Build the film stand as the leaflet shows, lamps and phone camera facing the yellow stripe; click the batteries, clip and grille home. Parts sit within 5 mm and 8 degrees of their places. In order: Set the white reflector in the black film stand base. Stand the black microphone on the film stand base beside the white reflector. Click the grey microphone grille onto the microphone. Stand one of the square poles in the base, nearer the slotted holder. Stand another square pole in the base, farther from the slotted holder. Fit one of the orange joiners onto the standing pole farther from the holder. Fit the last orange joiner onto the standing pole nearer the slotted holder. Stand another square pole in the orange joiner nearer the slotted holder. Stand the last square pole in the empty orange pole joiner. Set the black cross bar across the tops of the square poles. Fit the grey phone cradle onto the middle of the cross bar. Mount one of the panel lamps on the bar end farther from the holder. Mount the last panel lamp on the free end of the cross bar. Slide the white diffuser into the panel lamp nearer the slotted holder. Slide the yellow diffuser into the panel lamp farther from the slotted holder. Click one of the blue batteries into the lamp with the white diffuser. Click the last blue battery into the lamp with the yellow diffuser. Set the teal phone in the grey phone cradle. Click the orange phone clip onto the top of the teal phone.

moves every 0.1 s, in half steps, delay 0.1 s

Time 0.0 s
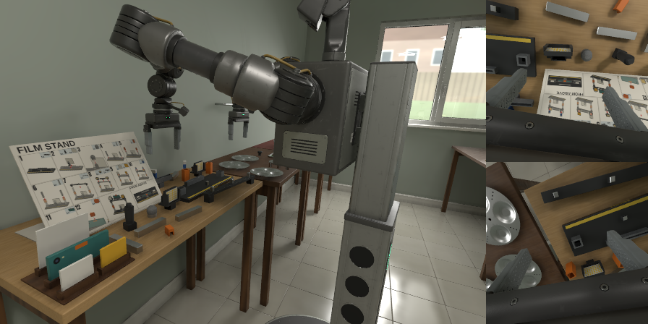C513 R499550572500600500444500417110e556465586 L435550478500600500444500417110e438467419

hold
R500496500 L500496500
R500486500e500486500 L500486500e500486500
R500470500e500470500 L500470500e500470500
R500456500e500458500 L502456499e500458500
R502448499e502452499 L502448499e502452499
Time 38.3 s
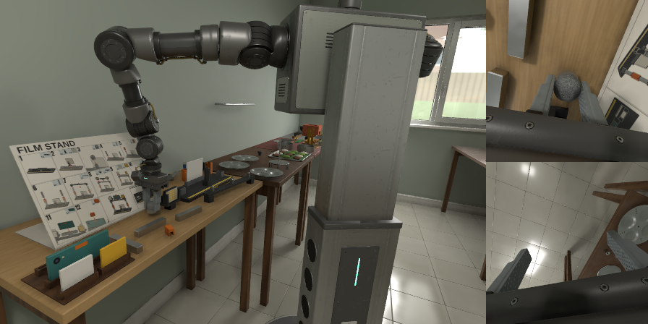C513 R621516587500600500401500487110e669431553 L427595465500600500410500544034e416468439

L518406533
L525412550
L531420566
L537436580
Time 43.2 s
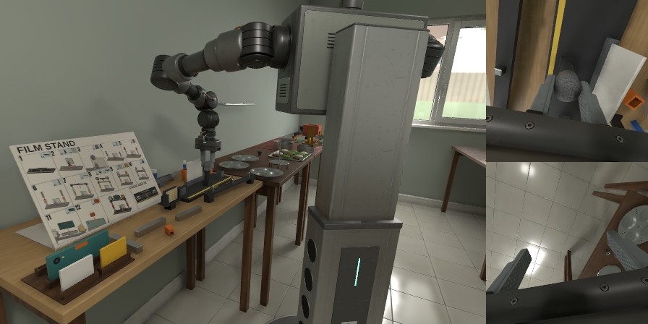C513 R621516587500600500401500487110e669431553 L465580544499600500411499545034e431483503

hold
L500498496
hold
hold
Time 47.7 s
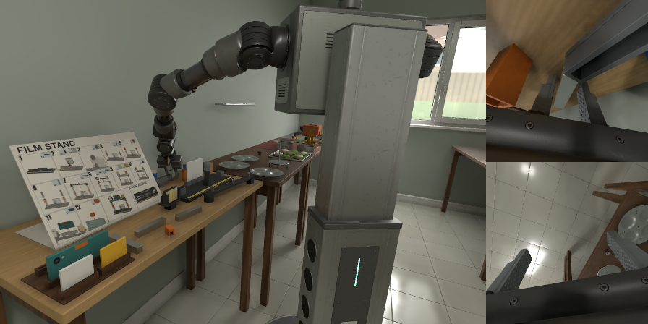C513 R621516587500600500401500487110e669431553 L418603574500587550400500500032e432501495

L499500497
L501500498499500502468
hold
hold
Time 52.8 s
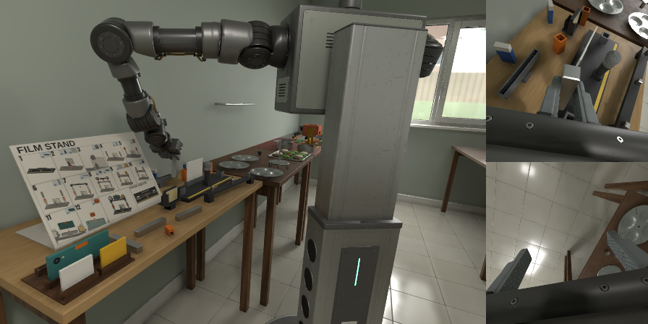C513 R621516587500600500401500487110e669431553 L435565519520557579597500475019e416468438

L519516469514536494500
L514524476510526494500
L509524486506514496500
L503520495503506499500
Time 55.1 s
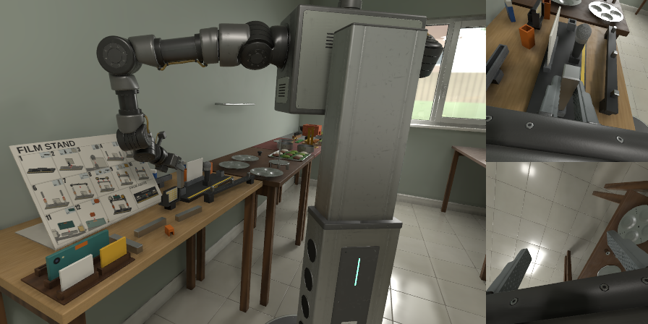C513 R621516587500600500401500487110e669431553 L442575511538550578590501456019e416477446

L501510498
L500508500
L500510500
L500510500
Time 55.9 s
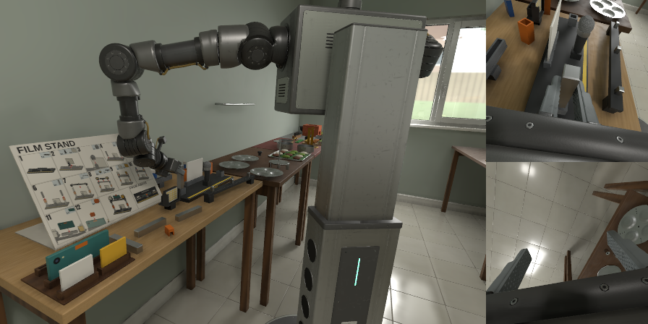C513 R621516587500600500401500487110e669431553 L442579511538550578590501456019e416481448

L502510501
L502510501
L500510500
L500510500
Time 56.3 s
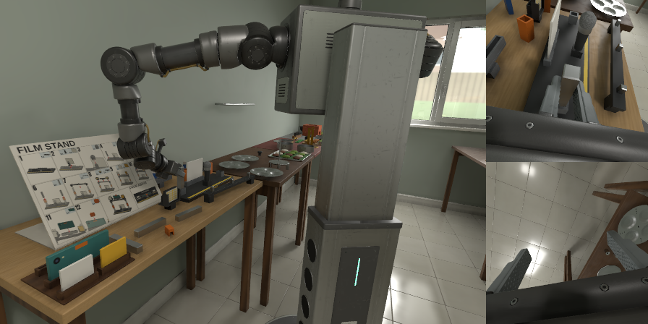C513 R621516587500600500401500487110e669431553 L442581511538550578590501456019e416484449

hold
hold
L500500500
hold
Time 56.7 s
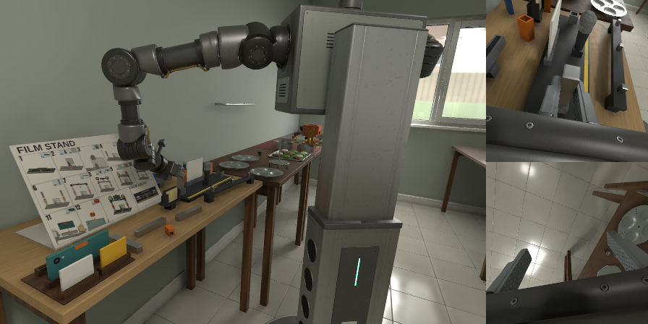C513 R621516587500600500401500487110e669431553 L442581511538550578590501456019e417484450

hold
hold
hold
hold
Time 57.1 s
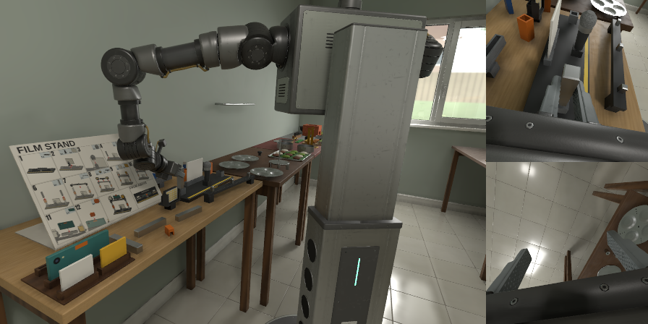C513 R621516587500600500401500487110e669431553 L442581511538550578590501456019e416484450

L500500500500500500513
hold
hold
hold
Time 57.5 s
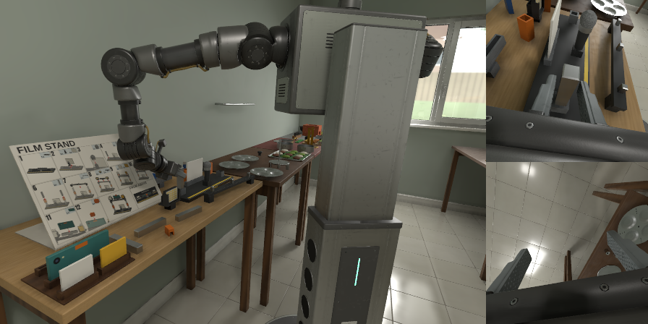C513 R621516587500600500401500487110e669431553 L442581511538550578590501456032e417484450

L500494500
L500484500
L500468500494500504500
L499450497486500506500
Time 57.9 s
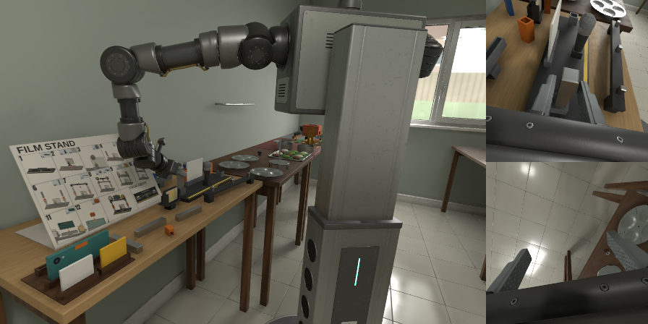C513 R621516587500600500401500487110e669431553 L442577512537552577590501456032e416480448

L500434496477502511514
L503426490465504517500
L510432478456506521500
L520448463450506525500
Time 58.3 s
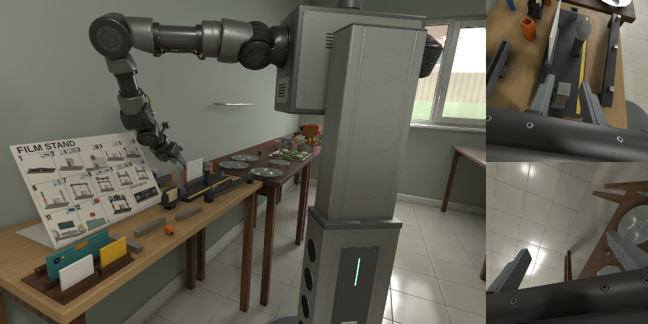C513 R621516587500600500401500487110e669431553 L442564510532571563589501454046e417460433

L530470448448506526500
L539492437447506528500
L543512430447506528500
L544530428449506529500
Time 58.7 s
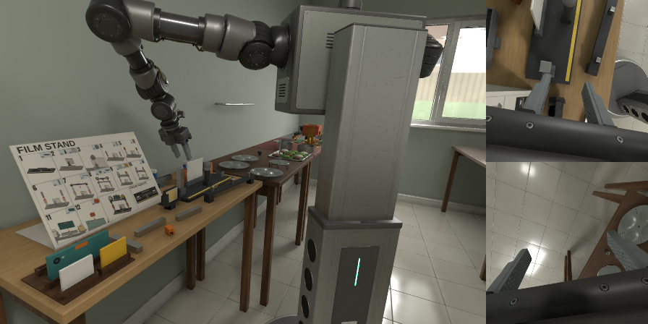C513 R621516587500600500401500487110e669431553 L450561497518593532587500450046e417455432

L537548433449506529500
L530562441448506530500
L527570449449504531500
L526572455453504528500e520632652
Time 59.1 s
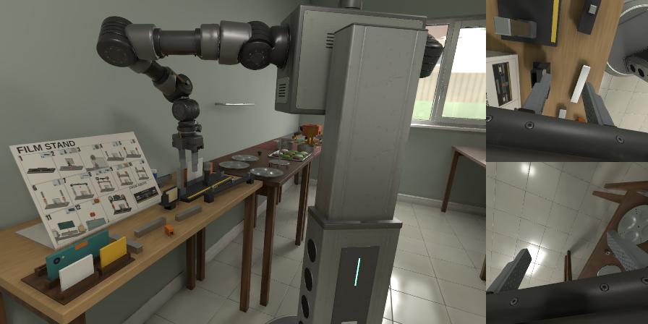C513 R621516587500600500401500487110e669431553 L456572484498600497585500447046e415475453

L527572458456504528500e539612663
L524572458458504528500e559588677
L522572459459504529500e572572672
L516570468466504524500e576558643
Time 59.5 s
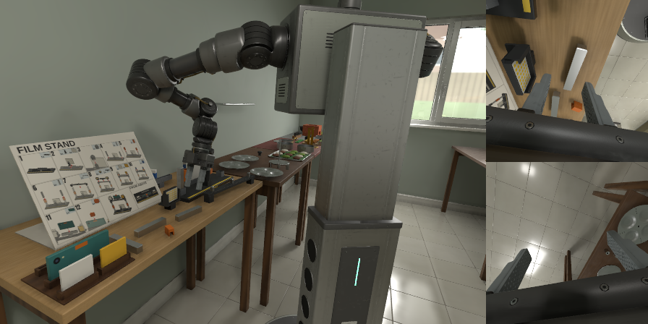C513 R621516587500600500401500487110e669431553 L461586476479593469583500444046e425493486

L510562478476502517500e566546598
L506548487487502509500e544530557
L503530493e523516526
L502514496
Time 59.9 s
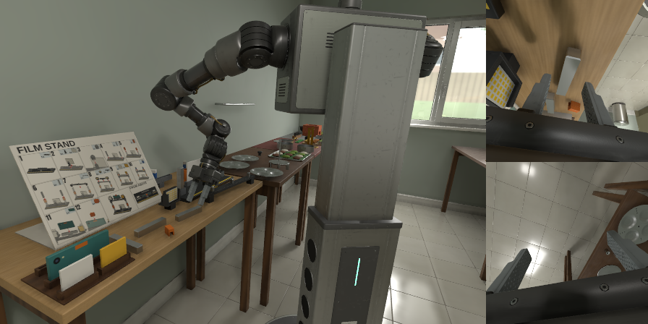C513 R621516587500600500401500487110e669431553 L462596473471587459582500443046e435500500

hold
L500500500
hold
L500502500
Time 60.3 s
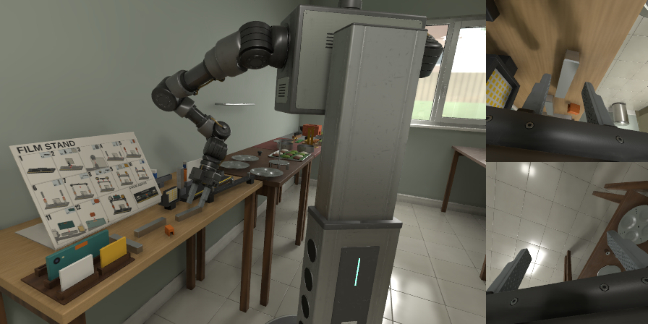C513 R621516587500600500401500487110e669431553 L462597473471587459582500443046e435500500

L500506500
L498512499499498502500e507500512
L498522499e511500519
L499528502
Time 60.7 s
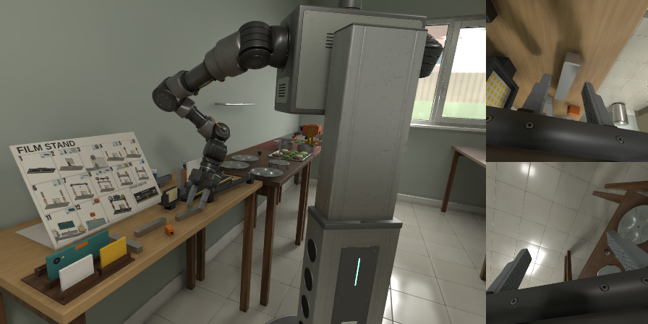C513 R621516587500600500401500487110e669431553 L462600473471586459582501443046e436501502

L499524502
L500516500
hold
hold
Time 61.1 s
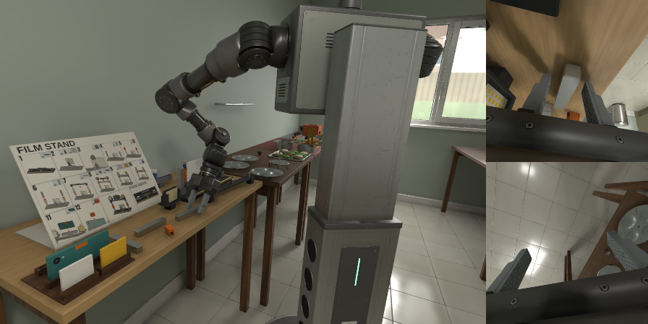C513 R621516587500600500401500487110e669431553 L462603473471586459582501443046e437503502

L500500500498500499460
L500500500498500499460
L500500500500500500460
L501500498500500500464
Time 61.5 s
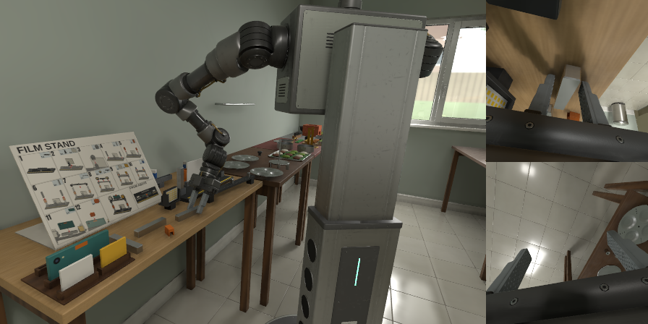C513 R621516587500600500401500487110e669431553 L462603473471586458582500443019e437503502

hold
hold
L500500500
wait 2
L500488500
L503474504503500499500
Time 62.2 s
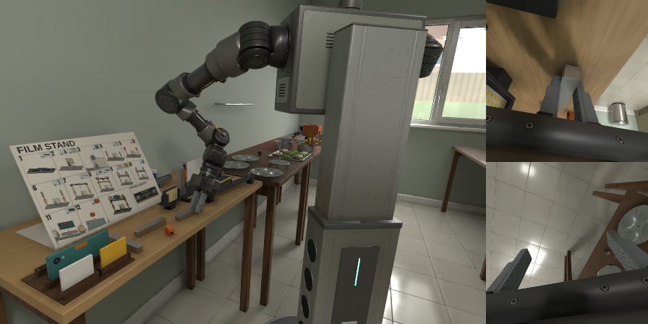C513 R621516587500600500401500487110e669431553 L462603473471586458582500443019e437502502

L510452511507500495500
L521436521512498493500
L535424537519498487500
L547420549524498483500
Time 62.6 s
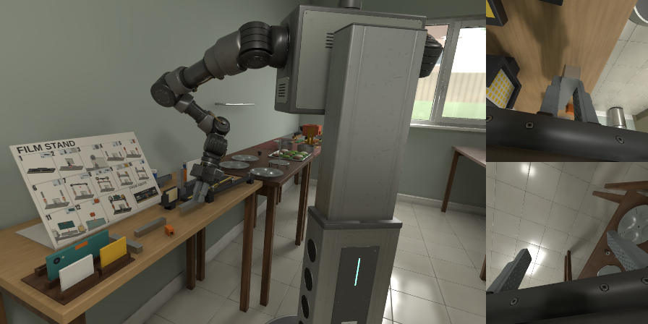C513 R621516587500600500401500487110e669431553 L467589479478592468583500444019e433494501

L556420560529496481500
L561422567533496478500e488434507
L556430573533496478500e488430507
L551438582535496479500e483442494
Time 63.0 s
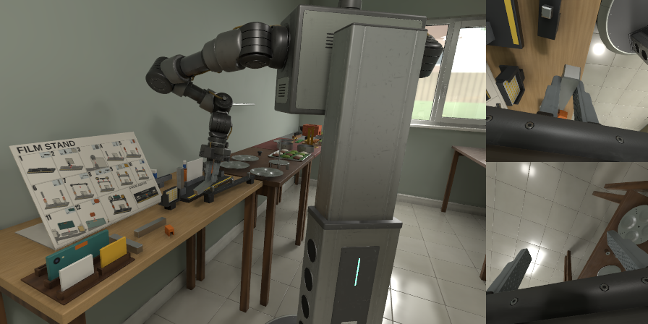C513 R621516587500600500401500487110e669431553 L479573493493599490584500446019e429481501

L540458592535496479500e475466468
L530474603535496477500e471484449
L519488613535496477500
L513494620535496479500
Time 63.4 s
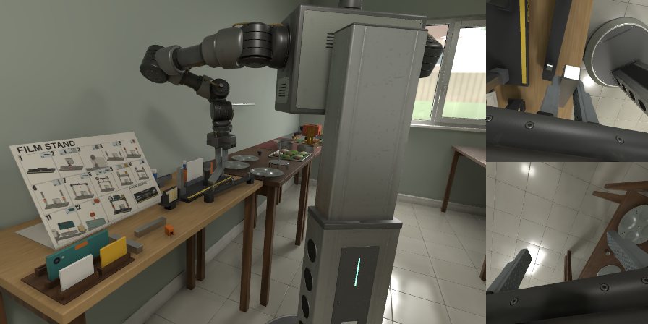C513 R621516587500600500401500487110e669431553 L485568511507599511586500449019e424476493

L511498625536496480500
L511498625536496480500
L511496625537496478500
L508494626539496479500e496518480
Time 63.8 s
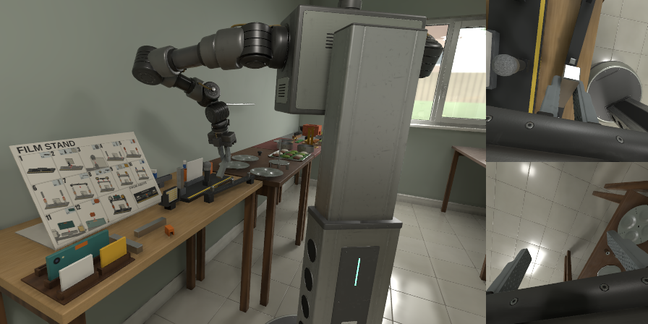C513 R621516587500600500401500487110e669431553 L487568537520591535587500451019e422479486

L504494622538496481500
L496494620538496481500
L482496616538496481500
L465496610538496481500
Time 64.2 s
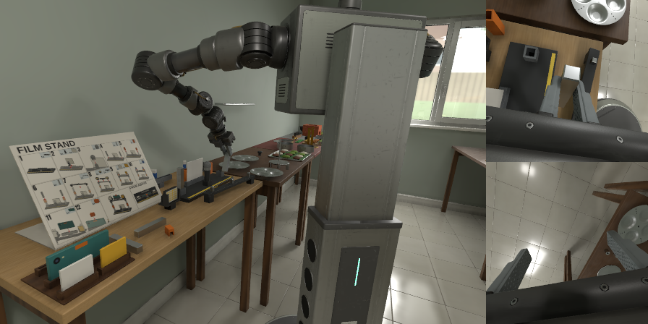C513 R621516587500600500401500487110e669431553 L487566562531576558588500453019e422484485

L451498601537496482500
L443502590535496483500
L449512573528496487500
L461522552522498491500
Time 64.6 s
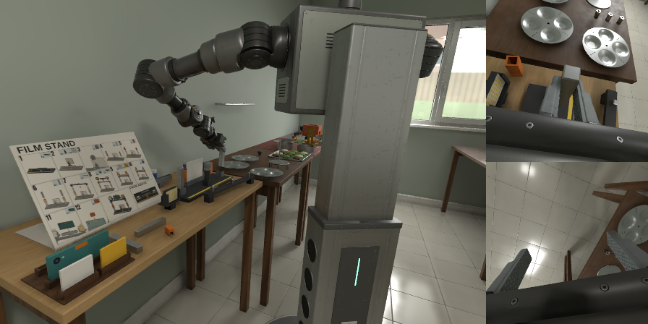C513 R621516587500600500401500487110e669431553 L476567582537555575590500456019e424491485

L478526532513498495500
L487524514505498498500
L496514503e505506507
Le502500505
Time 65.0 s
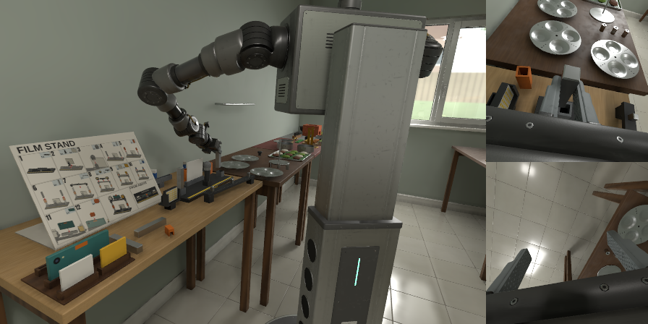C513 R621516587500600500401500487110e669431553 L474571585538551578590500456019e426495487

hold
hold
L500502500497500501500
L500502500495500502500
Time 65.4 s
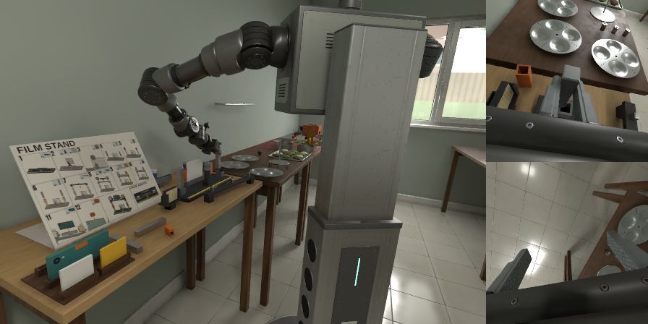C513 R621516587500600500401500487110e669431553 L474571585537551577590500456019e426495487

L501502498494500504500
L501502498494500504500
hold
hold
